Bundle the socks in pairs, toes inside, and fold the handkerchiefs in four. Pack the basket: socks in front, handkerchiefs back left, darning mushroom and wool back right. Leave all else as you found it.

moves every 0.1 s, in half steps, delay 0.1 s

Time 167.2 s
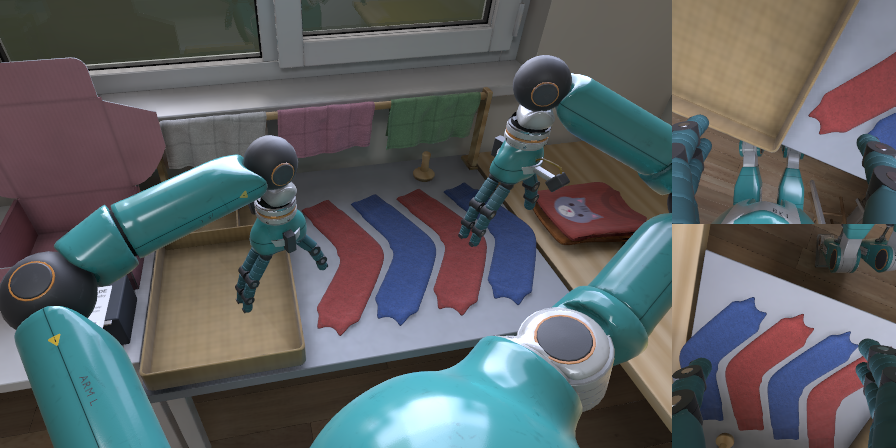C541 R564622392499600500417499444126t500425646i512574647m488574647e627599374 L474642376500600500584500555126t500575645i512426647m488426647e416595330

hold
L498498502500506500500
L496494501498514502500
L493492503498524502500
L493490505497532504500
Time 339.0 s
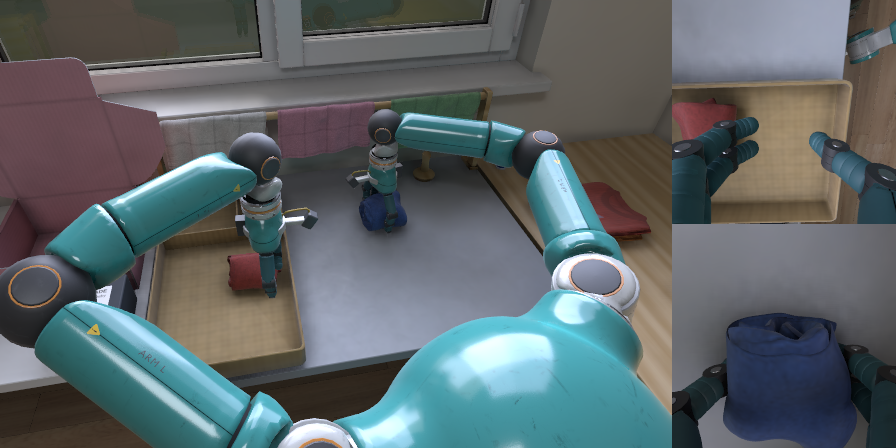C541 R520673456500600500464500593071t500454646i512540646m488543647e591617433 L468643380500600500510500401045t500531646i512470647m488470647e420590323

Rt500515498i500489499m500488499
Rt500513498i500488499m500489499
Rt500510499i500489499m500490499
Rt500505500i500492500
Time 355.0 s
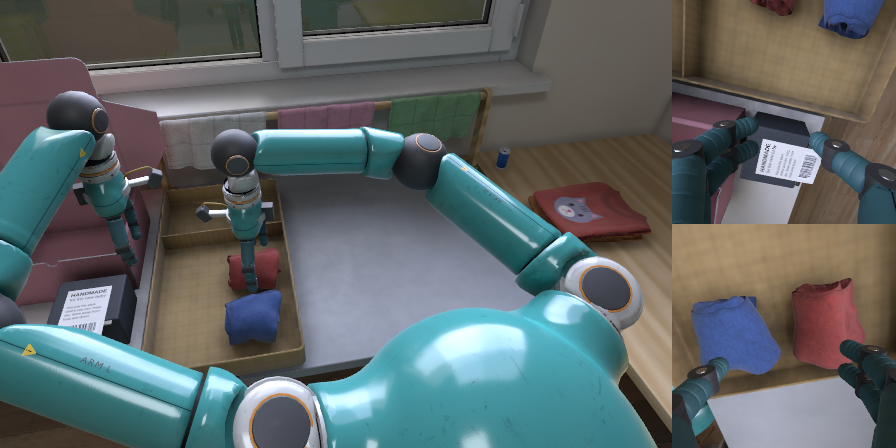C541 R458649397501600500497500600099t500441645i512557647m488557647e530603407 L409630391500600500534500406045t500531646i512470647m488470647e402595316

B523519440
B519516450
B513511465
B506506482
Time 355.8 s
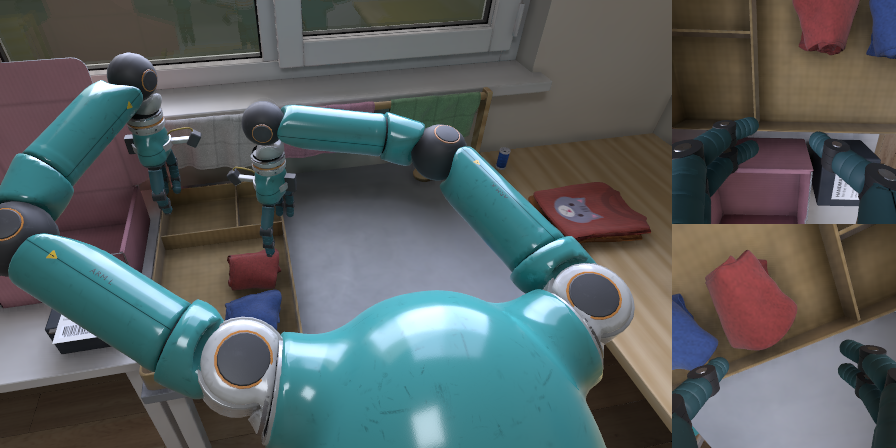C541 R465649417501600500515500599099t500441645i512557647m488557647e539603414 L416630420500600500516500401045t500531646i512470647m488470647e395595352

R500500502t500502500i500499500m500499500 L500500502500498500500t500499500i500502500m500501500
R507494505502500500500t500512500i500491500m500491500 L504496503500490500500t500495500i500506500m500506500
R516488513504498501500t500514500i500488500m500488500 L507494505502480498500
R521482518504498501500t500510500i500488500m500488500 L511490510505470497500t500495500i500506500m500506500
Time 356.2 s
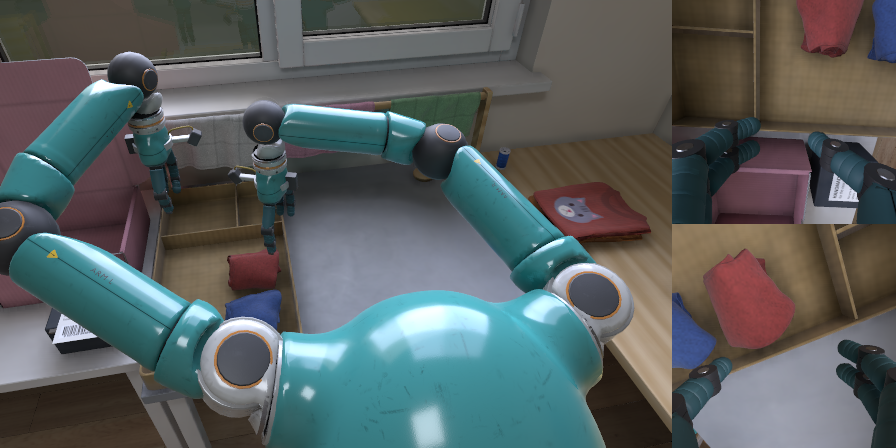C541 R466649418501600501515499599089t500447646i512553647m488553647e539603414 L417630421500600500521500402040t500529646i512472647m488472647e395595352

R525480520504498501500t500505500i500488500m500488500 L512488512505464497500t500497499i500503499m500503499
R527478523506498501500t500503500i500488500m500488500 L512488512504462499500t500488497i500509498m500509498
R527478523506496501500t500504500i500488500m500488500 L514490513504462499500t500496499i500504499m500503499
R527478523504496501500t500506500i500488500m500488500 L514490513505464497500t500491497i500508498m500507498
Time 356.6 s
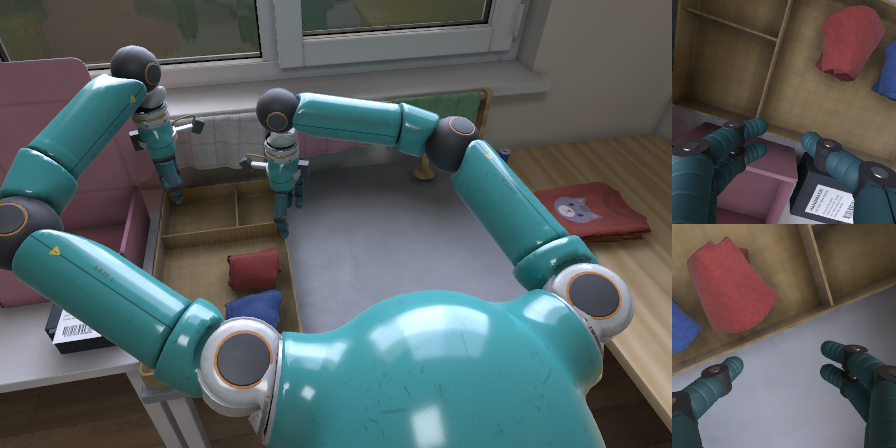C541 R472644423500600505513495599067t500455646i512539647m488539647e545601417 L419628423501600504546503411025t500521644i512479646m488479646e396594354

R527478523504498501500t500509500i500488500m500488500 L512488512505464497500t500504502i500497501m500497501
R527478523506498501500t500512500i500489500m500489500 L512488512505462497500m500497501
R527478523506498501500t500512500i500494500m500495500 L512488512504462499500e507488505
R525478520506496501500t500512500i500496500m500496500 L514488513502462498500e509486506
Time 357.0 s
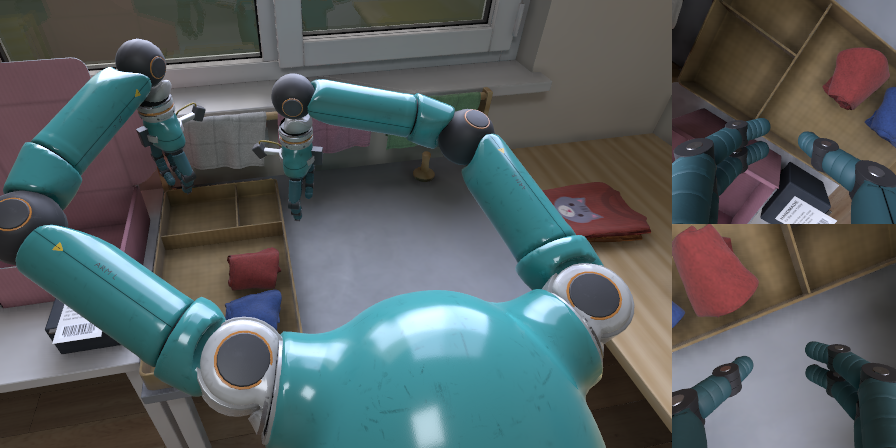C541 R477639428499600509511492599043t500466646i512525647m488526647e550599418 L422625426502600508569504428027t500522645i512479646m488479646e397593355

R525478522t500502499i500497499m500497499 L514490513503462496500t500501500
R527480523504498501500t500505499i500493499m500493499 L512490512505462497500
R527480523506498501500t500501500i500499500m500499500 L512488512505462497500
R527478523506498499500t500507499i500497499m500497499 L514488511504464499500
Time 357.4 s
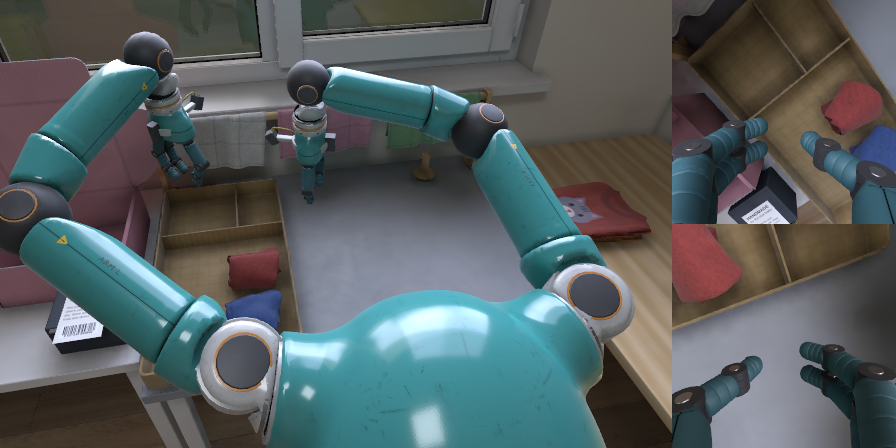C541 R483635433497599512509488599031t500473645i512521646m488521646e556596420 L425623429502599511587504451029t500524646i512478647m488478646e399591357

R527478523506496499500t500502501i500503501m500502501 L514488513504464499500
R524478524506496501500t500502500i500499500m500499500 L512488512505462497500
R522480526506496501500i500502501m500502501 L512488512505462497500
R522480528506496501500 L514490513504462499500
